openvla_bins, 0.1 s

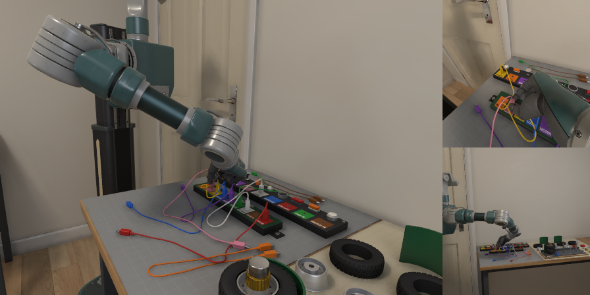R -19 84 744, -44 65 62, 71 -18 68, 0, tips 15 36 124, 16 57 126, 7 45 63, -10 43 56, -22 41 51. Base. Camera 293, 3 -98 -21

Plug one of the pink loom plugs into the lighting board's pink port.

128 128 129 128 128 128 0 128 128 128 128 128 128 128 128 128 128 128 128 128 128 128 128 128 128
